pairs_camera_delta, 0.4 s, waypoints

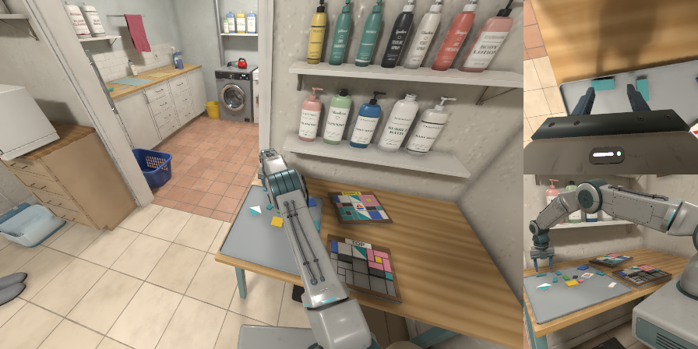R 47 63 1044, 8 62 78, 93 23 -28, 59. Base. Camera 749, 0 -78 -62

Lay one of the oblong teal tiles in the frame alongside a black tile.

position x=-13 y=-3 z=+14 rotation rx=+0.5 ry=+0.0 rz=+0.0 | base forward=+0 left=+0 turn_left=+0.0
